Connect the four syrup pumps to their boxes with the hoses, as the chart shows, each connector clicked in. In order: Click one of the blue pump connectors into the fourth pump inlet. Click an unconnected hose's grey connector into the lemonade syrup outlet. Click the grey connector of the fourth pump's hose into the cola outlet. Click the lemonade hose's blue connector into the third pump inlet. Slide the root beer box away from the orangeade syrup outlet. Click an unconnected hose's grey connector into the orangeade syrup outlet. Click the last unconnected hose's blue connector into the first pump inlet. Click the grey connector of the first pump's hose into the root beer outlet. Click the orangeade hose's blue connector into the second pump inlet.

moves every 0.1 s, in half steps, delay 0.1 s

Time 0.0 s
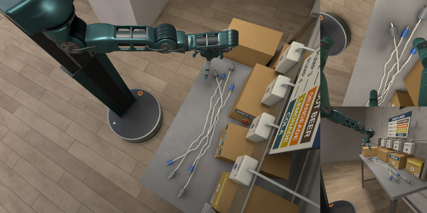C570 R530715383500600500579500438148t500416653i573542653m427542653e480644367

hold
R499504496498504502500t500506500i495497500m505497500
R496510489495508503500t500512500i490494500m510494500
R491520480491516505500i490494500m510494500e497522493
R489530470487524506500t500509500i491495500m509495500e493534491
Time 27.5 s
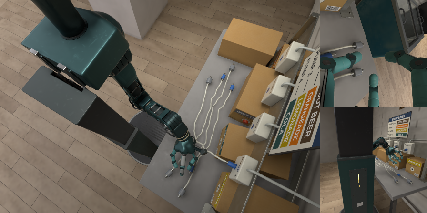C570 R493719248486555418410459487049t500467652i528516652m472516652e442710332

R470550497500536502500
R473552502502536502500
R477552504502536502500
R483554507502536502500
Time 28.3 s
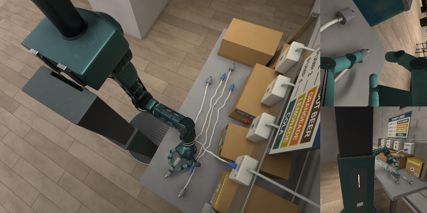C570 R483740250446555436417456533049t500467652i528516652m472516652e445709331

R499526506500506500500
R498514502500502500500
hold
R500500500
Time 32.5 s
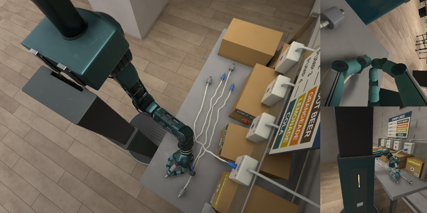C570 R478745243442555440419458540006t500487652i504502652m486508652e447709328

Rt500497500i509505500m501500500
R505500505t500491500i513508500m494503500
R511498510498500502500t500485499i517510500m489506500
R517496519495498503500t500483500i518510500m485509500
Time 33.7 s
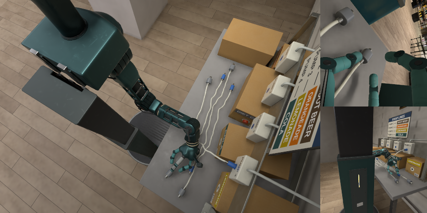C570 R485743250441549436420456541049t500467653i528516652m472516652e449709329

hold
R495506495
R490514488
R481526479
R476536474
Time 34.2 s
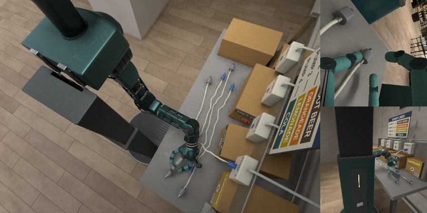C570 R484745249440549436420456541049t500467653i528516652m472516652e449709329

R476538474500502500500
R481534479t500504500i498499500m502499500
R488526486t500506500i496498500m504498500
R491522491
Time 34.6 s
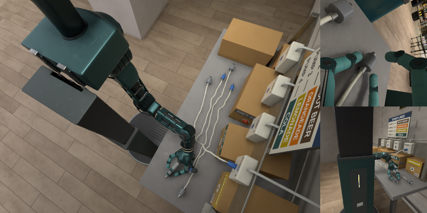C570 R480752244440549437421456542049t500468653i528516652m472516652e448709328

R497514495t500506500i496498500m504498500
Rt500506500i496498500m504498500
Rt500506500i496498500m504498500
R500500500t500506500i496498500m504498500
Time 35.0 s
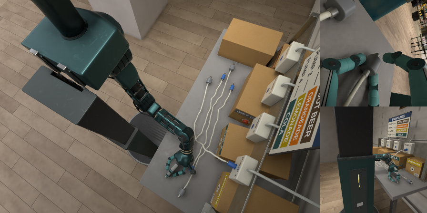C570 R478755243440548437421456542037t500475653i524514652m476514652e448709327

R500502500t500500499i496498500m500500499
Ri496498500m500500499
Ri496498500
Ri496498500
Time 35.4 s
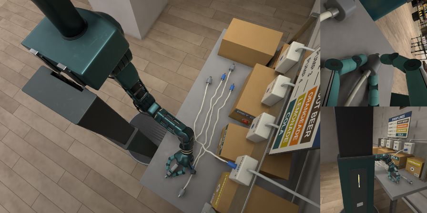C570 R478755243440549437420456542033t500477653i519511652m476514652e448709327

R500496502i496498500
R500492502i496498500
R500482500i496498500
R500474500i496498500
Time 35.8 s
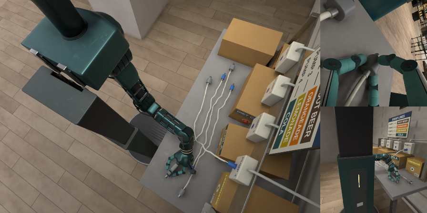C570 R478755243440549437420456542030t500476652i515509652m476514652e448709328

R500466500i496497500
R500464500i495497500
R500466500i495497500
R498472500i495497500
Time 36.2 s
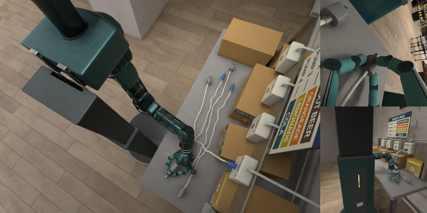C570 R479748243440549437420457542027t500476652i511506653m476514652e448709328

R500484500i495497500
Rt500506498i493496495m507496497
Rt500519492i478487483m524486488
Rt500503500i499499500m503498500
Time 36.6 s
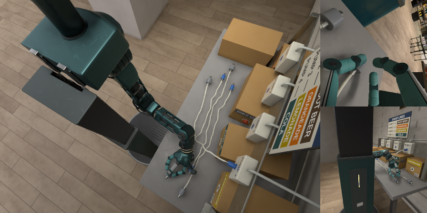C570 R478745243440549437420456542020t500477652i505503652m477513652e448709328

Rt500500502m499501503
Rt500498504m496502505
Rt500502501m500500502
Rt500504500m503498500
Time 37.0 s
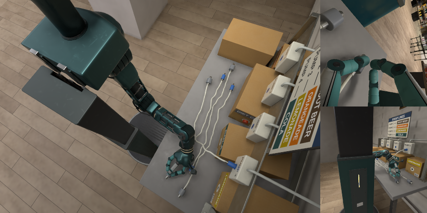C570 R479745243440549437420456542011t500483652i502501651m482510652e448709328

Rt500505500m504498500
Rt500505500m504498500
Rt500504500m504498500
Rt500505500m504498500
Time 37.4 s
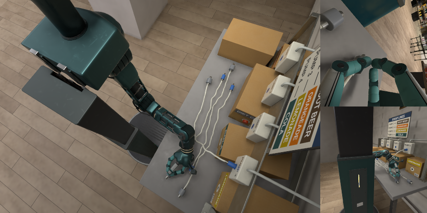C570 R479745243440549437420456542006t500487653i504502652m486508652e448709328

Rt500499500i507504500m502499500
R502498502500498500500t500492500i512507500m496502500
R507498509t500486499i516509500m490506500
R513498518500494500500t500483499i518510500m486508500
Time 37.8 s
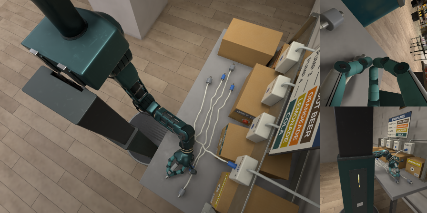C570 R479744243440549436420456542008t500487653i508505652m488507652e447709328

R521496524500492500500t500485499i515509500m486508500
R520496526500492502500t500490500
R520496526500492502500
R515496519500494500500
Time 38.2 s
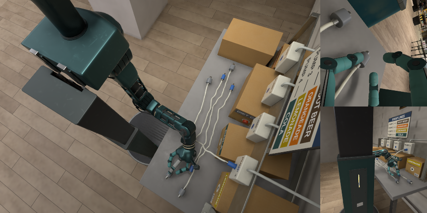C570 R482744247443548433419456538045t500469652i526515652m474515652e447709330

R509498509
R503500505
hold
hold
